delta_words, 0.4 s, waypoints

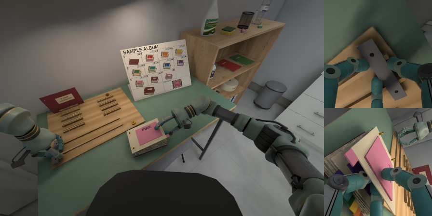R -15 498 336, -88 33 -35, -48 -52 71, 6, tips 0 -11 146, 12 7 147, -8 2 146. L -456 535 238, 0 100 0, -89 0 -45, 29, tips 0 24 147, 18 -12 146, -18 -12 146. Base. Camera 559, 0 73 69, 100 0 0

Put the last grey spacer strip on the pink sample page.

R left 1 open 8t500496500i502501500m497503500 L right 0 close 15t500493498i498504499m502505499 B500500500
